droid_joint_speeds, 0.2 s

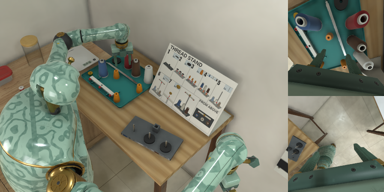R joints 119 50 -88 77 -136 143 153, 530 -355 326, 0 0 -100, 0 -100 0, 110. L joints 70 81 -59 91 124 -115 -49, 434 529 134, 0 -1 -100, 99 -11 0, 64. Torso joints 310. Base. Camera 168 -726 1236, 20 65 -73, 96 -29 0

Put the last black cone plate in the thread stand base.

[0.00, 0.00, 0.00, 0.00, 0.00, 0.00, 0.00, 0.00, 0.01, -0.02, 0.14, -0.81, -0.01, -0.13, -0.82, 0.42, 0.000, 0.000, 0.000, 0.00]
